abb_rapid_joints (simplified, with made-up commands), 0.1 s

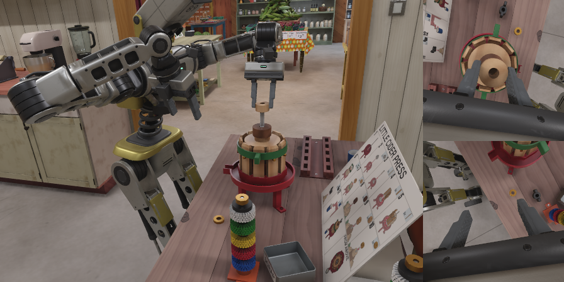R joints 124 78 -95 128 -55 89 -30, 299 -224 1107, 3 37 -93, 100 -7 0, 72. L joints 105 24 -87 97 -75 75 -2, 436 -20 1083, 9 -37 -93, -97 -24 0, 40. Torso joints 408. Base. Camera 802 -896 1394, -49 77 -41, 86 51 -6
T_ROB_R: MoveAbsJ [124.2,77.9,-94.8,128.2,-54.6,89.2,-30.5], v10, fine, tool0;
T_ROB_R: g_MoveTo 72.1;
T_ROB_L: MoveAbsJ [104.7,24.1,-86.7,96.8,-74.6,75.3,-2.0], v10, fine, tool0;
T_ROB_L: g_MoveTo 39.5;
Set_torso [407.8];
Set_base [0.0,0.0,0.0];

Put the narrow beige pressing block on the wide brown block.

T_ROB_L: MoveAbsJ [104.0,24.2,-87.2,97.4,-75.5,74.6,-1.8], v60, fine, tool0;
T_ROB_L: g_MoveTo 33.6;
Set_base [-0.1,0.0,0.0];
